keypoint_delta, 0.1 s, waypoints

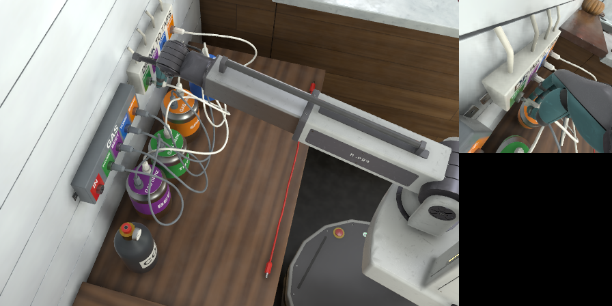R -197 1084 852, -33 94 -11, 15 17 97, 11, tips 15 35 122, 23 61 122, 6 60 122, -8 29 64, -17 31 56. Base. Camera 2155, 0 87 49, 100 0 0

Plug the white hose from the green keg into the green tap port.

R498500500502501512499498490t501514495i499496499m500490495r500500500l501500501 B500500500
